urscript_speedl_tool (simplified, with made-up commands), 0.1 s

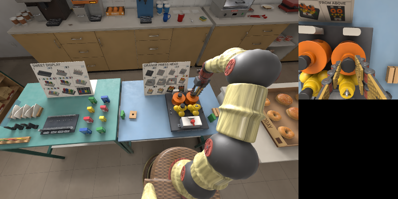R 367 754 537, 0 100 0, 99 0 15, 34. Base. Camera 926, 0 84 53, 100 0 0

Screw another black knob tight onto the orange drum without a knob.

speedl(in_tool([0.000, 0.000, 0.000, 0.00, 0.01, 0.20]), a=5)
rq_move(168)
set_base([0.000, 0.000, 0.00])
